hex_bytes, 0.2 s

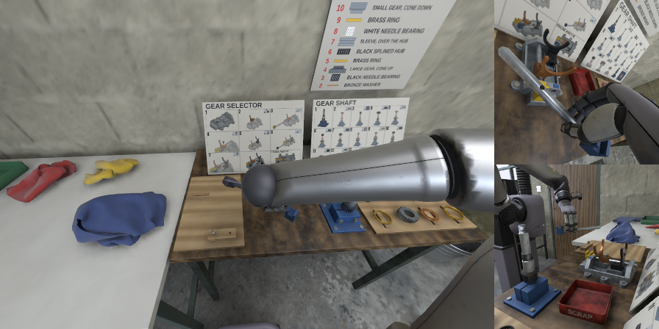R 75 380 264, -1 100 2, 64 -1 77, 8, tips 12 30 105, 18 50 104, 3 50 104, -11 57 102. Base. Camera 519, 0 66 75, 100 0 0

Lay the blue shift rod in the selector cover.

6E48278C17F0808BA3FFF800800800800800800800800800800800800800800800
